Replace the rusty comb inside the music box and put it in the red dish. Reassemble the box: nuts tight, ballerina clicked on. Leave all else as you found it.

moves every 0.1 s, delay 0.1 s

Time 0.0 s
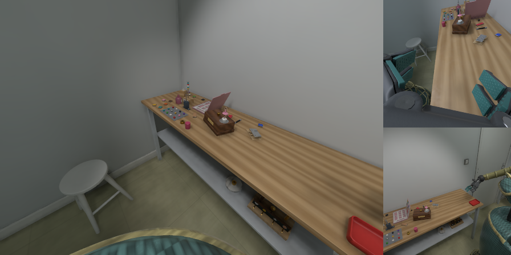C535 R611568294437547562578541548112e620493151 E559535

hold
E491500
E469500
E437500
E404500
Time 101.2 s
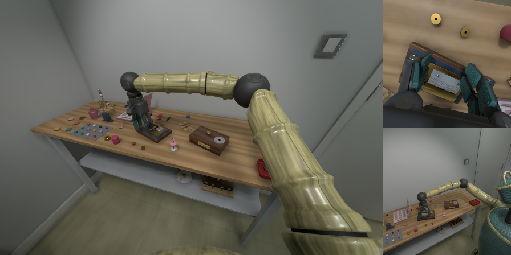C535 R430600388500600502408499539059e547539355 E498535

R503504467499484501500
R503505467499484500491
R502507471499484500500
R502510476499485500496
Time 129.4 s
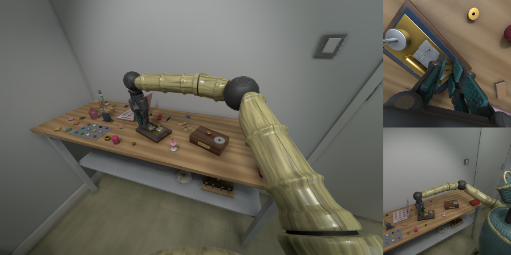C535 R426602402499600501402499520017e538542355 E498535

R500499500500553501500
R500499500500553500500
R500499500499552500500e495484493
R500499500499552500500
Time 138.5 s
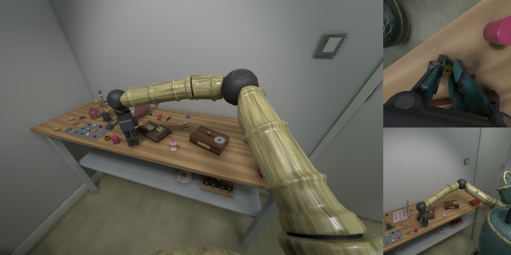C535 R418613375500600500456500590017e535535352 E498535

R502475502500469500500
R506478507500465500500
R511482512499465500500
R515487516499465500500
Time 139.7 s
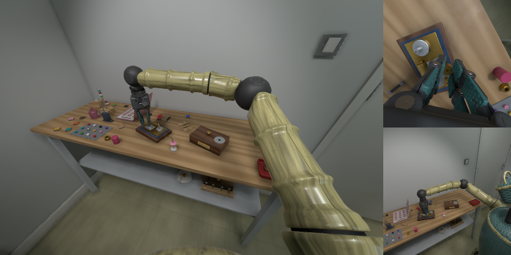C535 R434595393500600499407499463017e549543356 E498535

R502510502501484500500
R499508500501492500500
hold
hold
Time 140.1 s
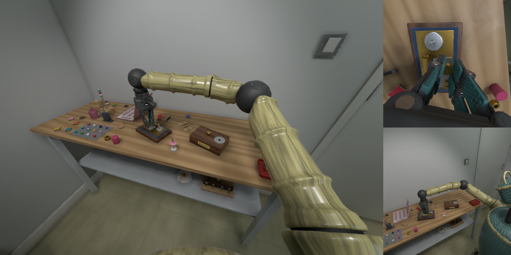C535 R436598395500600500421500439017e550546357 E498535

R500500499
hold
R501502499
R501503499
R501504499
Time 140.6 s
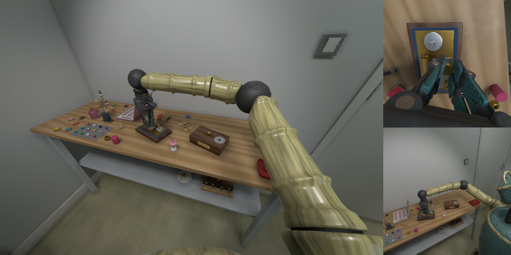C535 R436598395500600500421500439017e550546357 E498535

R501504499
R500504500
R500504500
R500506500
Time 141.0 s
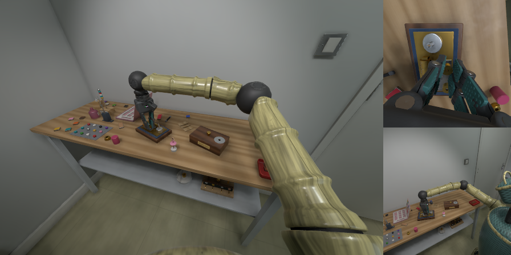C535 R436600394500600500421500439017e551547357 E498535

R500508500
R500500500
hold
hold
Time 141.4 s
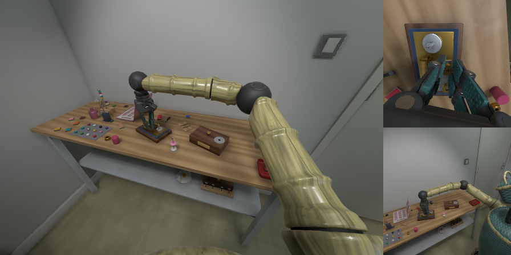C535 R436600394500600500421500439017e551547357 E498535

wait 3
R500500500
R500501500
R500503500
R500504500
hold
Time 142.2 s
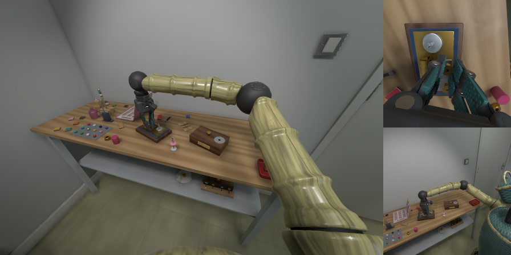C535 R436600395500600500421500439017e551547357 E498535

hold
R500500499
R500501499
R500503500
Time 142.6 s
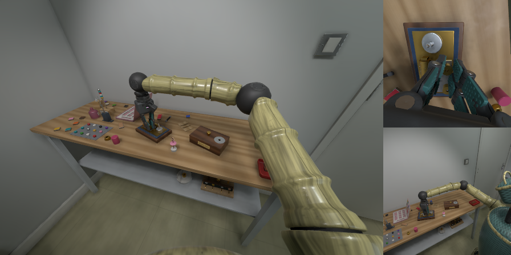C535 R436601395500600500421500439017e551547358 E498535

R500503500
hold
R500504500
hold
R500503500
hold
R501503500
R501503499
R500504499
R499503499
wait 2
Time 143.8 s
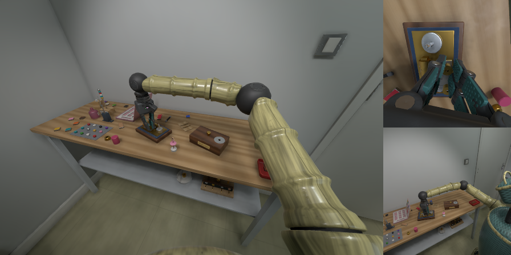C535 R436602395500600500421500439017e551547358 E498535

R499504500
R499503501
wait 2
R500504502
R501504502
R501503501
hold
R502504501
R502504500
R502503499
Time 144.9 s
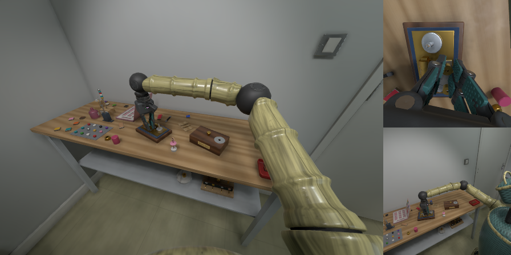C535 R436602395500600500421500439016e551548358 E498535

hold
R502503498
R501504497
hold
R500503498
R499503499
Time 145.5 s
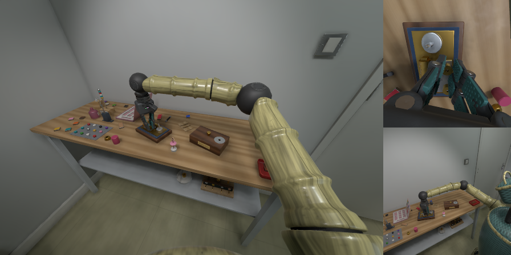C535 R436602394500600501420500439016e551547358 E498535

R498503501
R498503502
hold
R499504502
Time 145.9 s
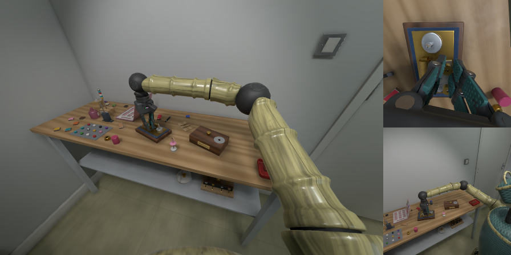C535 R436602395500600500421500439016e550548358 E498535

R499504501
R500504501
R499503501
R497504502
hold
R497503503
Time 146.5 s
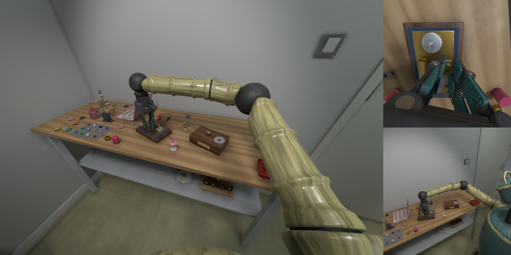C535 R436602395501600500421500439016e550548358 E498535

R499501501500500500500
hold
R500501500
hold
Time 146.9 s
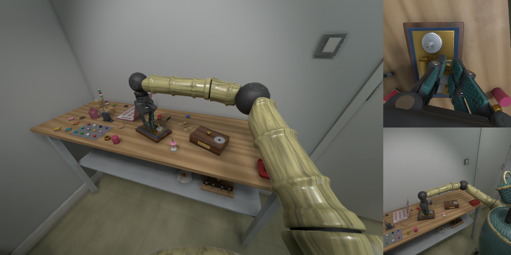C535 R436602395501600500421500439016e550547358 E498535

hold
R500501500500521500500
R500501500500542500500
R500501500501551500500
R500501500501552499500
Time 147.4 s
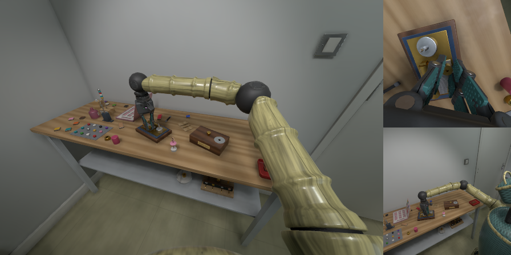C535 R436602395501600499406500466016e550546357 E498535

R500501500501553499500
R500501500501553499500
R500501500500553500500
R500501500500553500500
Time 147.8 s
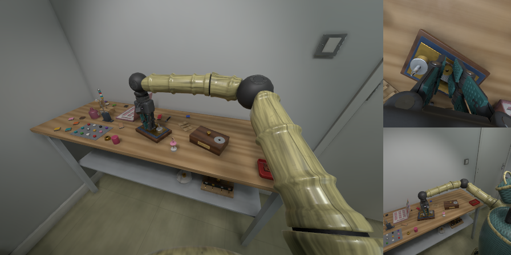C535 R436602395501600500410501544016e549540355 E498535

R500500500501553499500
R500500500501553499500
R500500500501553500500
R500500500501553500500
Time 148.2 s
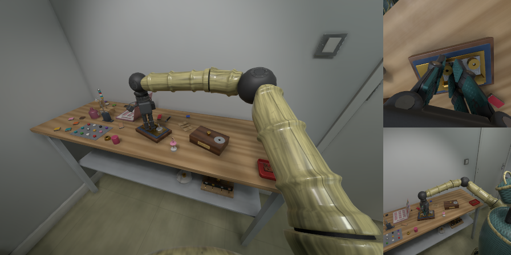C535 R436602395501600499468501595017e548534353 E498535

R500500500501553499500
R500500500501553499500
R500500500501553499500
R500500500501553499500
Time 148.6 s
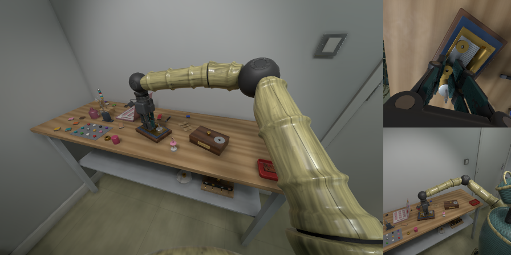C535 R436602395501600499546500589016e546527350 E498535

R500500500501553500500
R500500500501553499500
R500500500501553499500
R499500500501553499500
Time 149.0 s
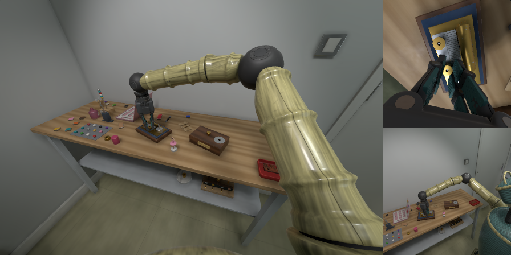C535 R436602395500600499596500529016e543519346 E498535

R499500500501553499500
R500500500501553499500
R500500500501553499500
R500500500501553499500
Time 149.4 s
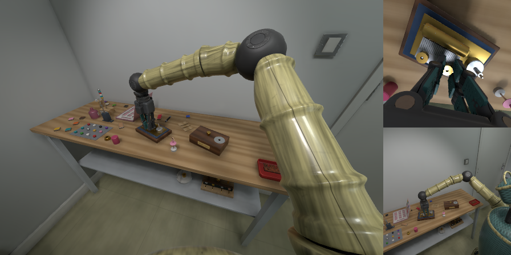C535 R436602395500600499587499451016e538511340 E498535

R499500500501553499500
R499500500501550499500e480480481
R499500500501533499500
hold
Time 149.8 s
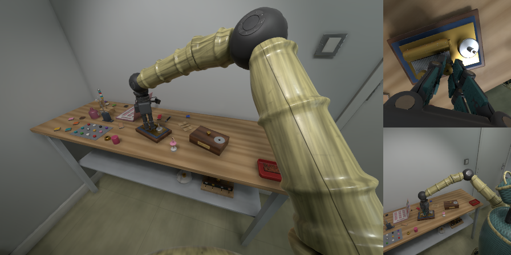C535 R436602395501600499527499404016e531503333 E498535

R500500500500502500500
hold
R500500500500499501510
R500499500500489501500
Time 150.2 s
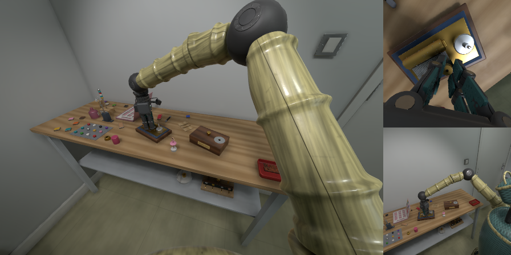C535 R436602395501600500516499401016e529501332 E498535

R500498500500477500500
R500499501500463500500
R499500500499451500500
R500501500499446500500
